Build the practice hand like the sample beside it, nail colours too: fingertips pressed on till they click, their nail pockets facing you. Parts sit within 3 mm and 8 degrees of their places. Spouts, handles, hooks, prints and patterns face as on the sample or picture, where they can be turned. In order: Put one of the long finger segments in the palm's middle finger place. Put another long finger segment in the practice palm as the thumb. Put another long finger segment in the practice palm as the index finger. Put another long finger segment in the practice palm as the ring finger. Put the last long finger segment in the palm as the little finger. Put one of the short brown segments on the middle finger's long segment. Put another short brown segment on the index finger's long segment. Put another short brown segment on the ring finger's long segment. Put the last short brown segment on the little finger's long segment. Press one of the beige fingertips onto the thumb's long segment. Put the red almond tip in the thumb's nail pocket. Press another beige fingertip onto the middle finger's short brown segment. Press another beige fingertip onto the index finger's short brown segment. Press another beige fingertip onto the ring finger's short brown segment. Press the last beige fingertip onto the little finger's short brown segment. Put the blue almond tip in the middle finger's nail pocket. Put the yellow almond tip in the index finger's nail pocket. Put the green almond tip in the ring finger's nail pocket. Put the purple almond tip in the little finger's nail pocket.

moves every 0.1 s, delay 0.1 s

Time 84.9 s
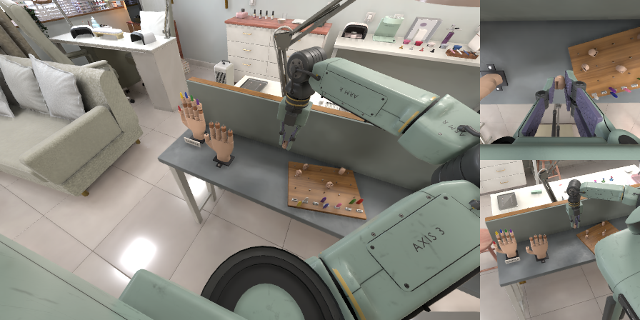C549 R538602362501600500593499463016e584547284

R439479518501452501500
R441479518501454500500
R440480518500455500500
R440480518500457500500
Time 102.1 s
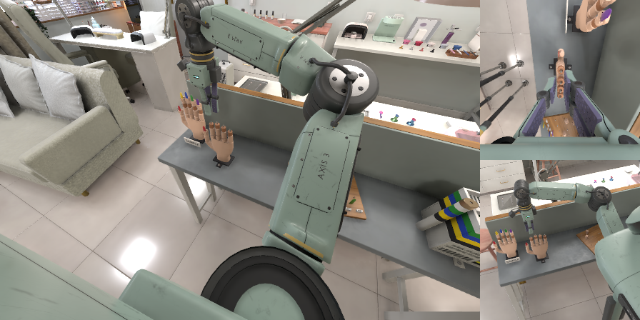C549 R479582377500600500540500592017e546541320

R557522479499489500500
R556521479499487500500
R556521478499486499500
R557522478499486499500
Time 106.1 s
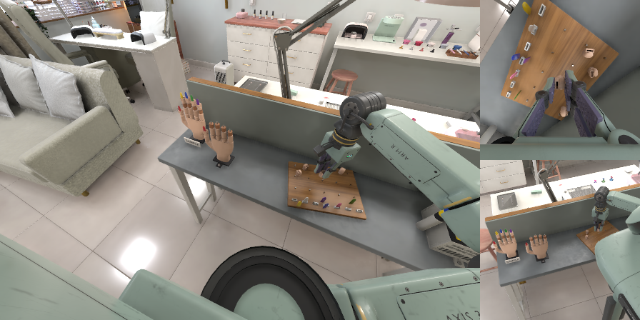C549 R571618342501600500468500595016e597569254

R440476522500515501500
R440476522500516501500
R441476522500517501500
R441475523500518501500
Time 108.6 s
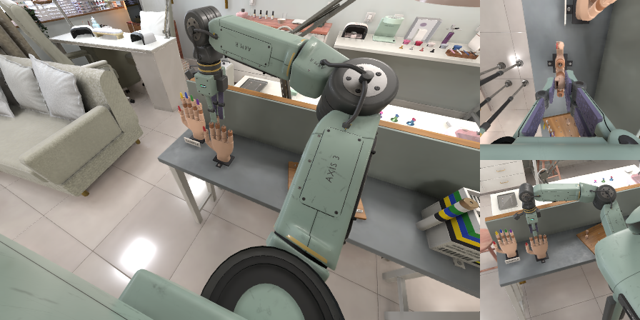C549 R481587376500600500544500590016e548539318

R500512500
R500513500
R500511500
R500513500
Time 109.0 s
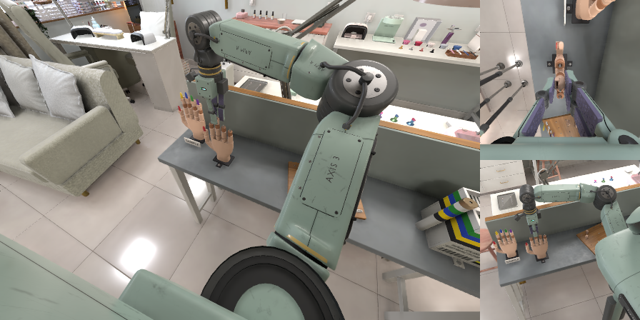C549 R481589376500600501544499590016e549540318

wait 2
R500508500
R500503500499500500510
R500502500499500500509
R500501500
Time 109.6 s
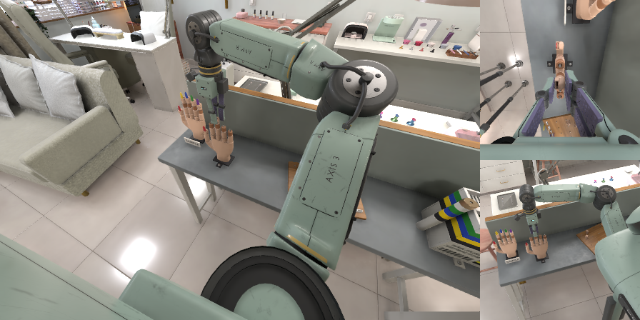C549 R481589376500600500544500590022e549540318

hold
hold
R500500500
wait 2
R500487500
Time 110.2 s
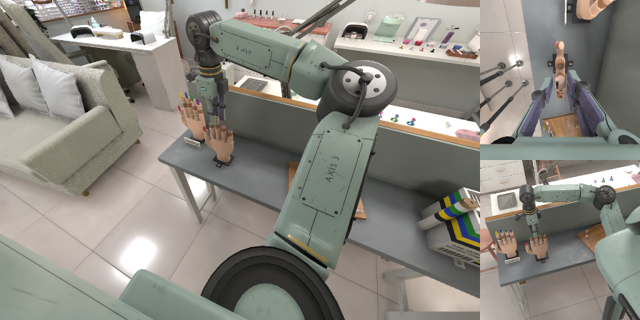C549 R481589376500600500544500590025e549540318

R502475500
R510472498
R521482495500499500500
R538500493500494500500
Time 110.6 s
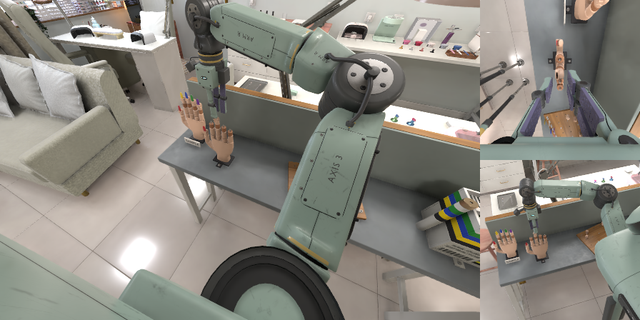C549 R485580375500600500543500590025e550536315

R549517490500488500500
R556527490500483500500
R556528489500479500500
R556529489499477500500
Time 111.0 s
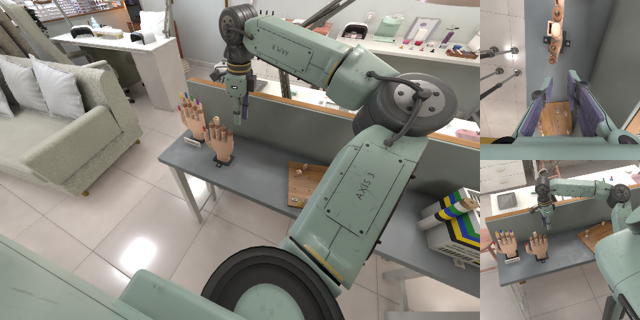C549 R504587372500600501526499596025e563541308

R555529489499475500500
R554529489500475500500
R556530489500474499500
R555529489500474499500
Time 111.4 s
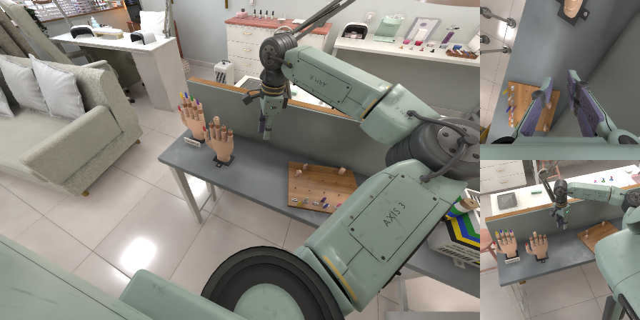C549 R527600367499600501491499600025e579552297

R554528489499475499500
R554529489499476500500
R554529489500478500500
R551529490500482499500
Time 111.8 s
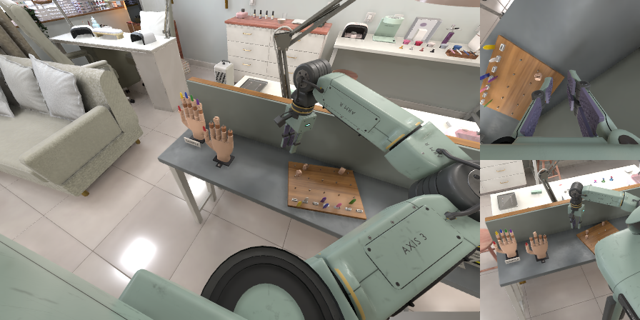C549 R550612362499600500457500590025e589562284

R545528491500486499500
R531524494
R518518497
R508510499500499499500
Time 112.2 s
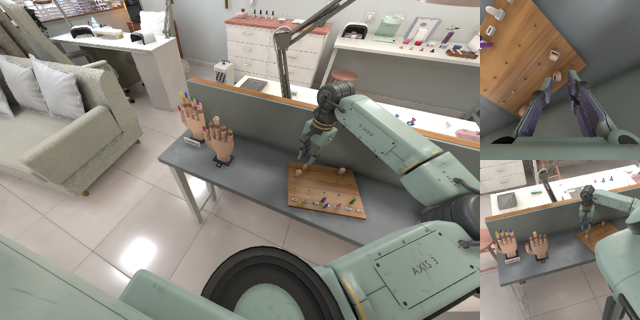C549 R566623359500600500443500582025e594571273

R502504499
R499500500
hold
hold
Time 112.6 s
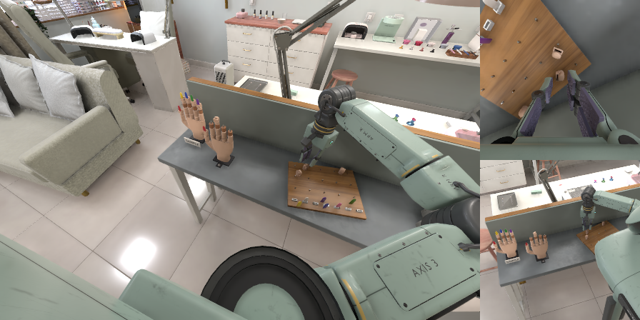C549 R567624359500600500442500582025e594571273

hold
R500505500500501500500
R500510500
R500516500
R500518500
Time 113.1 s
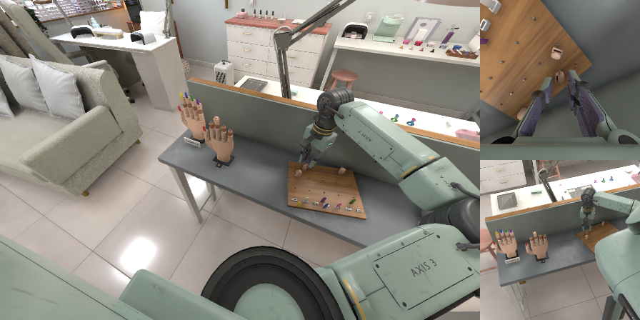C549 R567627359500600500443500582025e594572273

R500515500
R500509500500500500482
R500504500
R500502500
